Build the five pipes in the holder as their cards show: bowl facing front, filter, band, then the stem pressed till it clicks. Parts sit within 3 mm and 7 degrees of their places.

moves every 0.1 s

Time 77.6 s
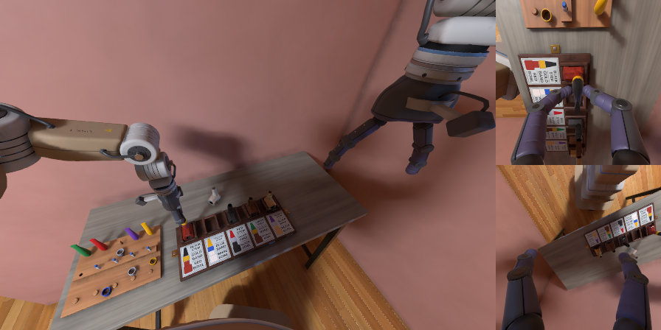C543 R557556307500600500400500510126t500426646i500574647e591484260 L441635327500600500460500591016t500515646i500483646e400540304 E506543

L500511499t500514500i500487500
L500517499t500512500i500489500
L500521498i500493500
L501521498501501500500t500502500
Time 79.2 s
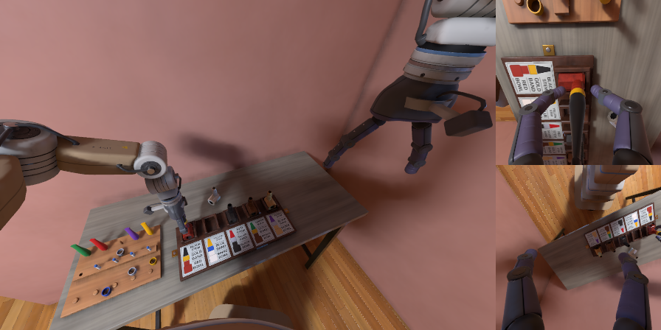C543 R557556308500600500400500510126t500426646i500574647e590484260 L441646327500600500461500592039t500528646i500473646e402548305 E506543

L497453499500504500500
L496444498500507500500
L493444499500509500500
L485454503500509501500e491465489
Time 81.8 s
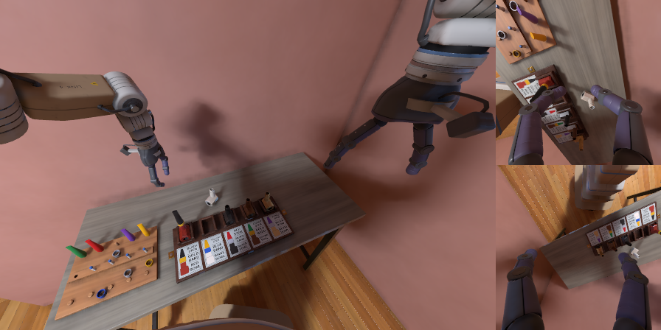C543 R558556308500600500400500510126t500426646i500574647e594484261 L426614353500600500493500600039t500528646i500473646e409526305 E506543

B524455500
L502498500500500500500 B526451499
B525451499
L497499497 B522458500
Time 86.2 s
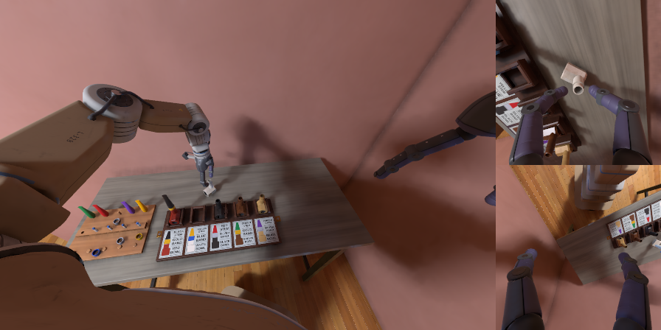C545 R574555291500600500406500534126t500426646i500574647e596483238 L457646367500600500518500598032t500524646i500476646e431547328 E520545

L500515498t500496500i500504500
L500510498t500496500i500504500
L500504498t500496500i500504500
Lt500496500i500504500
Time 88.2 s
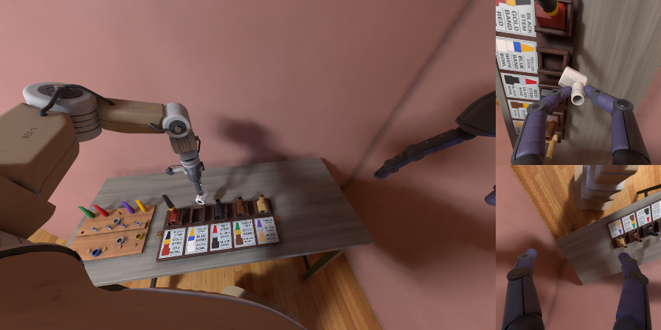C545 R574555291500600500406500534126t500426646i500574647e596483238 L453638350500600500469500595015t500516645i500484646e411544324 E520545

L493498472500481500500t500489496i500516494
L494499473499482500500t500488495i500518492
L495500479499485500500t500487494i500521491
L497501485499490500500t500491497i500514495
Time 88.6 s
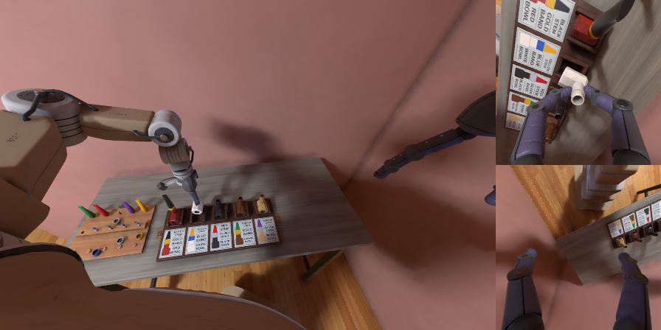C545 R574555292500600500406500534126t500426646i500574647e596483238 L450638338500600500442500581015t500515645i500484646e405545321 E520545

L499501491500494500500t500495498i500509497
L500500495500498500500
hold
hold
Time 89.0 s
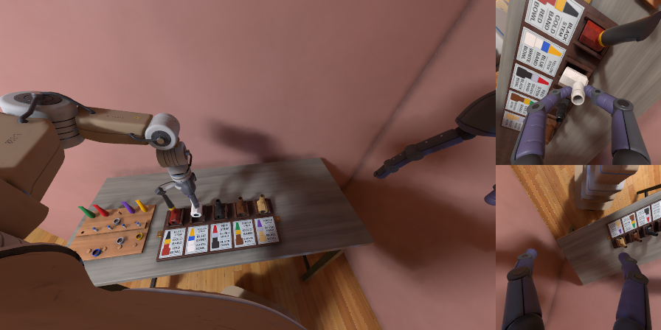C545 R574555292500600500406500534126t500426646i500574647e596483238 L449639336500600500438500578016t500516645i500484646e404546321 E520545

hold
hold
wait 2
L501498499
hold
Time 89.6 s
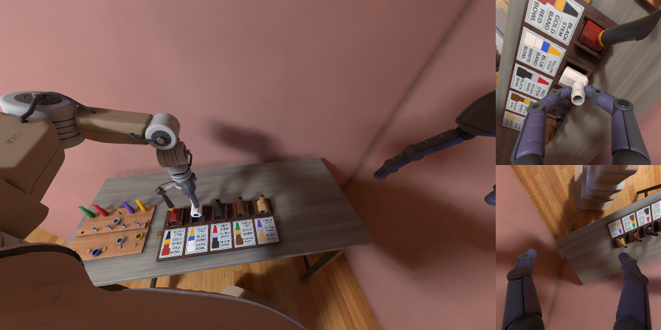C545 R574555292500600500406500534126t500426646i500574647e596483238 L449639336500600500438500579016t500516645i500484646e404546321 E520545

L501497499
hold
hold
hold
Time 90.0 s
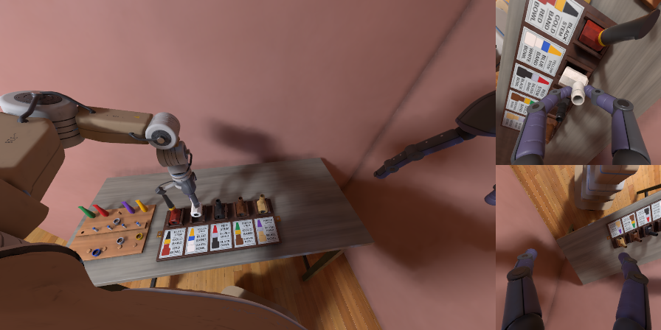C545 R574555292500600500406500534126t500426646i500574647e596483238 L449638336500600500438500579016t500516645i500484646e404546321 E520545

L500502499498499502500e510498505
L500505499495499504500
L500506499
L500508498
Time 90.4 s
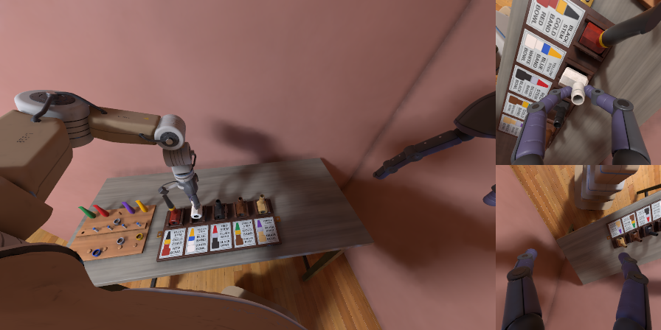C545 R574556292500600500406500534126t500426646i500574647e596483238 L449641336497600495437502578016t500516645i500484646e407546322 E520545

L500510498
L500512498
L500511499
L500508499
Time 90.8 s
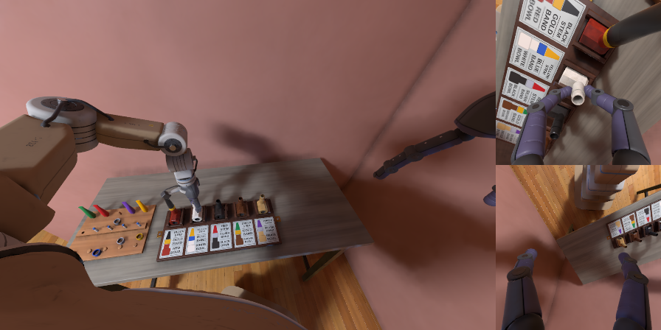C545 R574556292500600500406500534126t500426646i500574647e596483238 L449647336497600495437502578016t500516645i500484646e409549323 E520545

L501504499
L501500498
hold
hold
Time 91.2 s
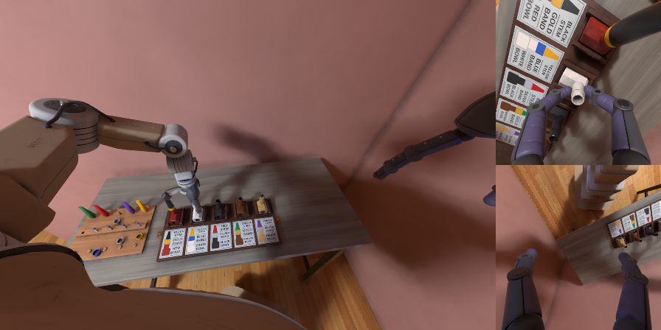C545 R574556292500600500406500534126t500426646i500574647e596483238 L449648336497600496437501578016t500516645i500484646e409550323 E520545

Lt500495499i500507498
L501498499500501500500t500498499i500502499
Lt500501500i500499500
Lt500503500i500497500
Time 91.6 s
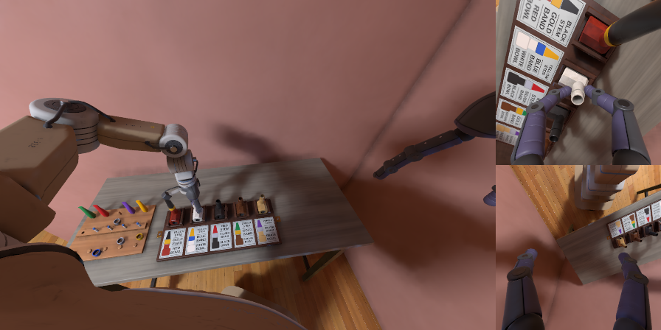C545 R574556292500600500406500534126t500426646i500574647e596483238 L449648336497600495438502579019t500517646i500482646e409550323 E520545

L500498498500501500500t500503500
L500496498
L500489498t500502500i500498500
L498481497
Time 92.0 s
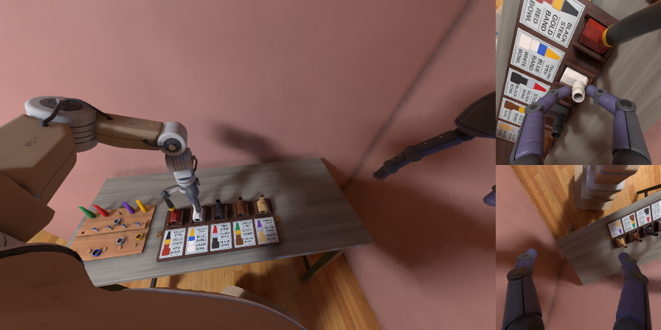C545 R574556291500600500406500534126t500426646i500574647e596483238 L449645336497600495439502579024t500520646i500480646e408549323 E520545

L493469492
Re499502502 L487459487501500500500t500501500e482470492
L483453484e479461488
L480454482500500500500e479464484
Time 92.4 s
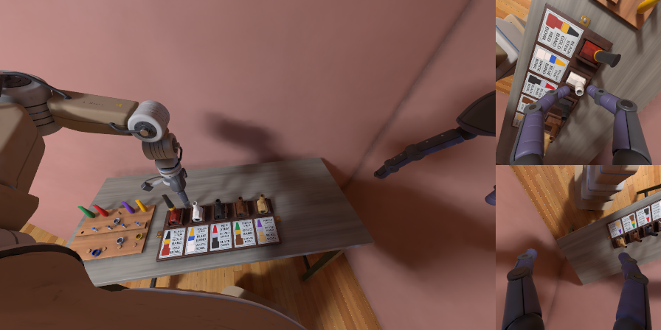C545 R574555291500600500406500534126t500426646i500574647e596483238 L443627331497600497439501579026t500522646i500479646e400537319 E520545

L474463480500500500500e472475478
L466476478e465490473
L462500479500499500500
L460519483
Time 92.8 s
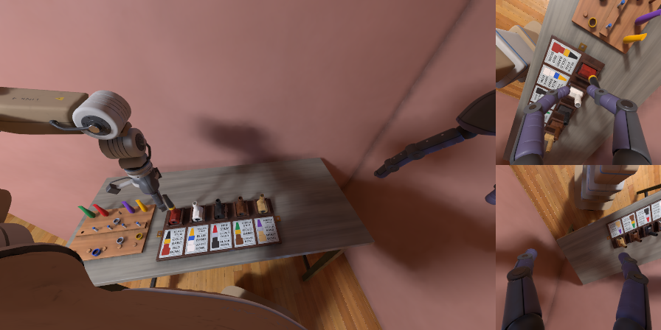C545 R574555292500600500406500534126t500426646i500574647e595483238 L430620323498600498439500579026t500522646i500479646e385533307 E520545

L459529488500500500500
L461531492
L461532496501500499500
L460531499
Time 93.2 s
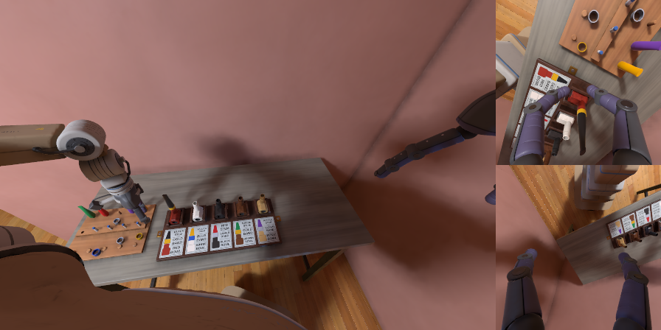C545 R575555292500600500406500534126t500426646i500574647e596483238 L410637320500600498439502579026t500522646i500479646e374543293 E520545

L460528502
L461526505502500500500
L471520505
L483511503
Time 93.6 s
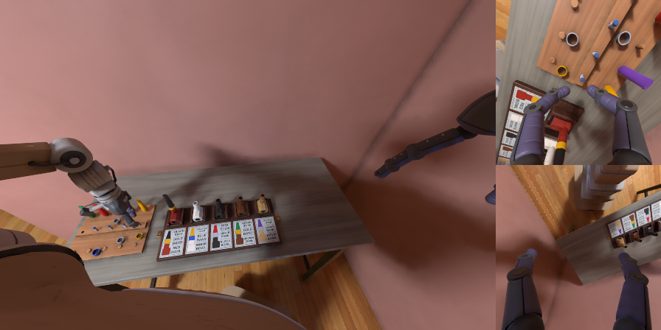C545 R575555292500600500406500534126t500426646i500574647e596483238 L396647322501600499439501579026t500522646i500479646e370547286 E520545

L492504501
hold
hold
L501498499
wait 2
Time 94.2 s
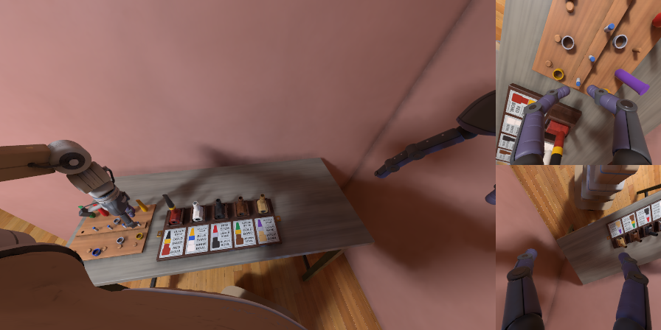C545 R575555292500600500406500534126t500426646i500574647e596483238 L394648323500600500439501579026t500522646i500479646e370547286 E520545

L501504499t500496500i500504500
L501509499
L500512499t500496500i500504500
L501511499t500496500i500504500
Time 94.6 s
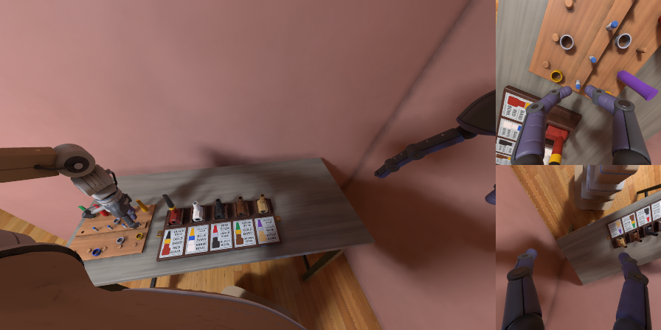C545 R575555292500600500406500534126t500426646i500574647e596483238 L394652323500600499439501579019t500518646i500483646e371547288 E520545

L501508498t500496500i500504500
L501504499t500496500i500504500
L500501499501499500500t500496500i500504500
Lt500496500i500504500
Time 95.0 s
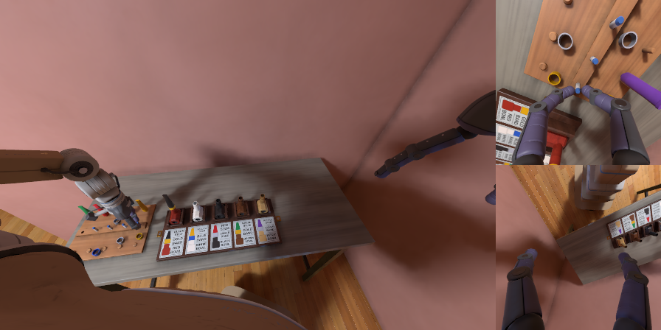C545 R575555292500600500406500534126t500426646i500574647e596483238 L394655323500600500438500579009t500513646i500487646e372548290 E520545

Lt500496500i500504500e501502500
L501498499500499500500t500500501i500501500
L501493498t500498499i500505498
L501488499t500494497i500510496
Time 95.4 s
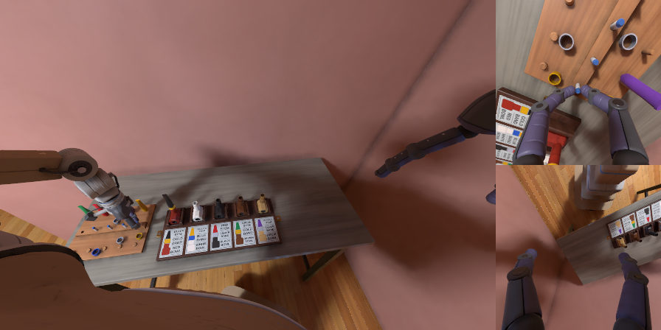C545 R575555292500600500406500534126t500426646i500574647e596483238 L394654323500600500437500578006t500511646i500489647e371548289 E520545

L501484499t500492495i500513494
L502481498i500512495
L511475498t500492497i500512495
L522471498
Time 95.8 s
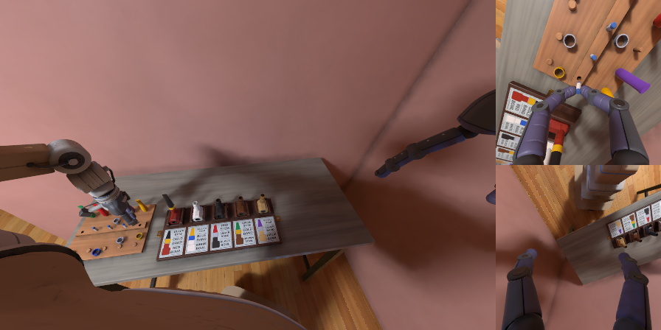C545 R575555292500600500406500534126t500426646i500574647e596483238 L396646323500600500437500578004t500510645i500490646e370547285 E520545

L534469497
L543469497
L546468497
L546468497
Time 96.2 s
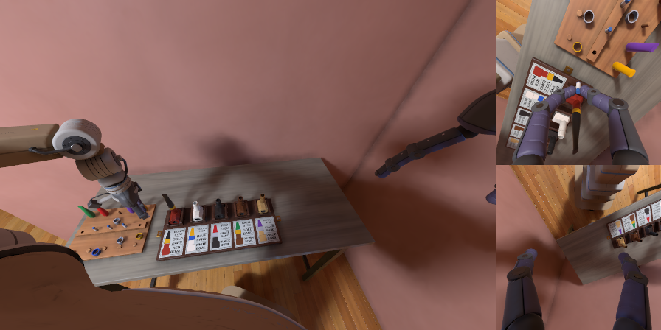C545 R575555292500600500406500534126t500426646i500574647e596483238 L413633322500600501437500578004t500510645i500490646e374544293 E520545

L546469499
L547473500e532479536
L551484502e541477539
L554496504e547483539
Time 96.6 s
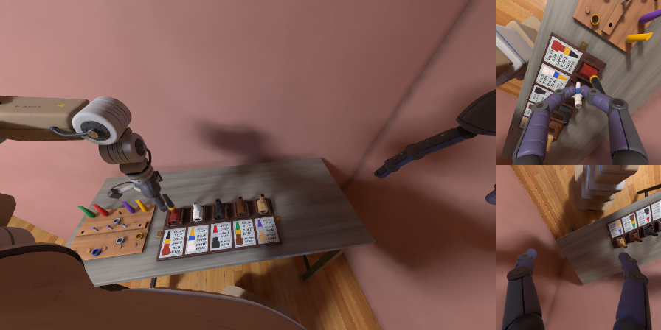C545 R575555292500600500406500534126t500426646i500574647e596483238 L434622323500600500437499578004t500510645i500490646e387535309 E520545

L555503505500501500500e551491536
L556504506
L555504507500500499500
L555504509
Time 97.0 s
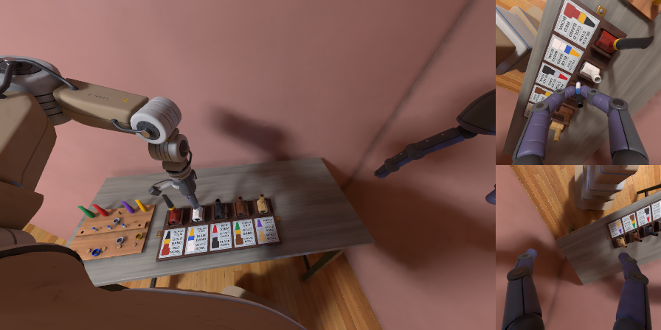C545 R574555292500600500406500534126t500426646i500574647e595483238 L457624326499600500438499578004t500510645i500490646e410533323 E520545

L554505510
L553505512
L554504514
L553504515e554503501
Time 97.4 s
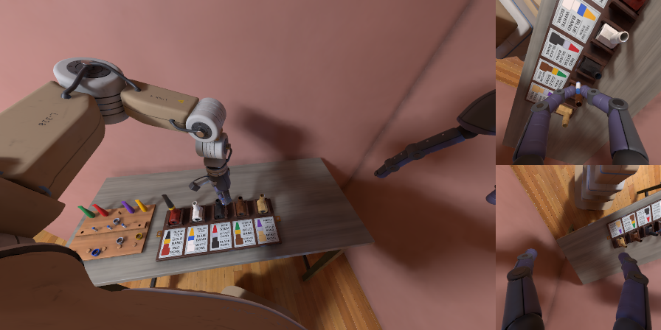C545 R574555291500600500406500534126t500426646i500574647e595483238 L481627332499600499438500578004t500510645i500490646e434535328 E520545

L551504517
L550504518
L549504519501501499500
L546504520
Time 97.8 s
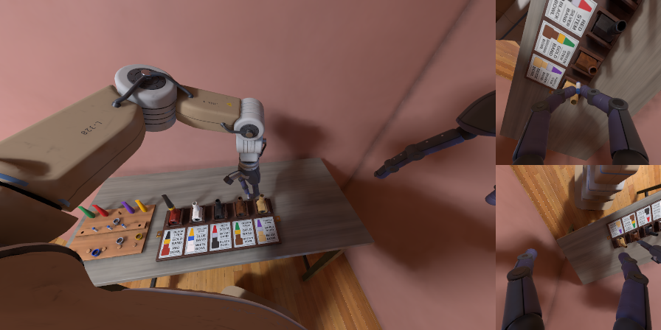C545 R574555291500600500406500534126t500426646i500574647e595483238 L501630339499600499438500578004t500510645i500490646e457538325 E520545

L534502516
L520500510
L508499505
hold
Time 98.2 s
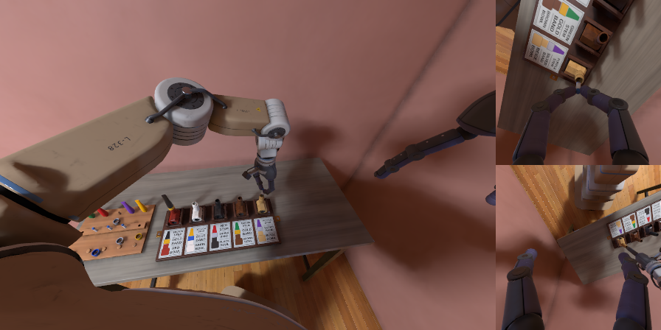C545 R574555291500600500406500534126t500426646i500574647e595483238 L514631345500600500438500579004t500510645i500490646e471541319 E520545

hold
L498499499
hold
hold
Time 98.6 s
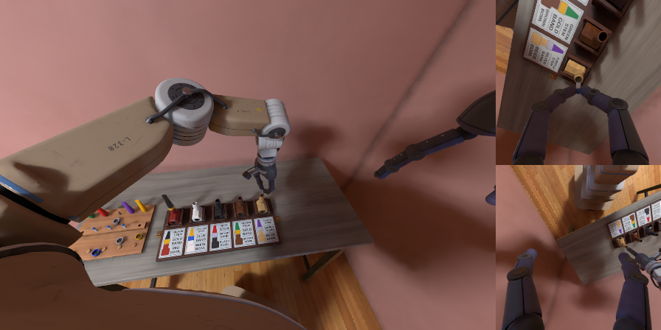C545 R574555291500600500406500534126t500426646i500574647e595483238 L515631345500600500438500579004t500510645i500490646e471541319 E520545

L497499498
L496499498
hold
hold
hold
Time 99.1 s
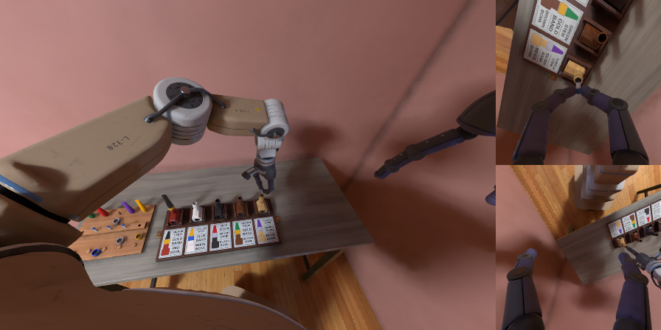C545 R574555291500600500406500534126t500426646i500574647e595483238 L514631345500600500438500579004t500510645i500490646e470541319 E520545

L498501499
L498505498499500499500
L498507498
L498507499
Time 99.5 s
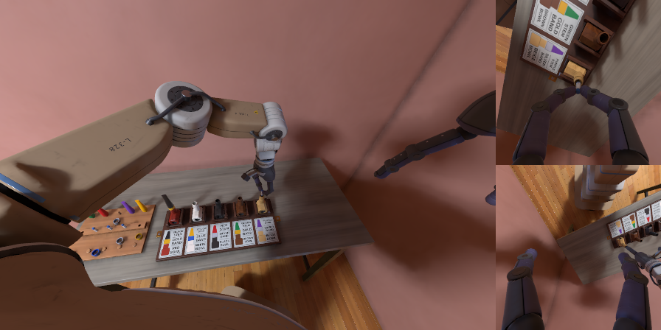C545 R574555291500600500406500534126t500426646i500574647e595483238 L514634345501600499438501579004t500510645i500490646e470542319 E520545

L498509498
L498511498
L499510499
L499508499
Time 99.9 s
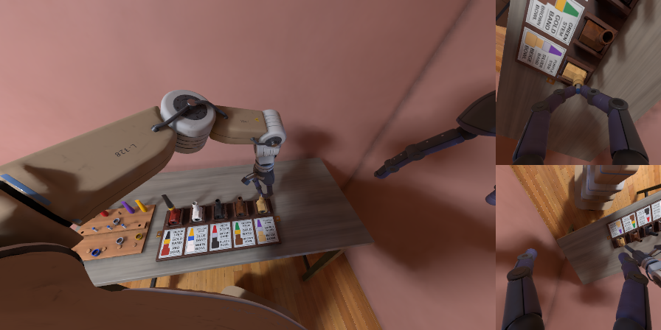C545 R574555291500600500406500534126t500426646i500574647e595483238 L514638345501600499438501579004t500510645i500490646e471546319 E520545

hold
hold
hold
Lt500496499i500506498
L498499498500499500500t500501500i500501500
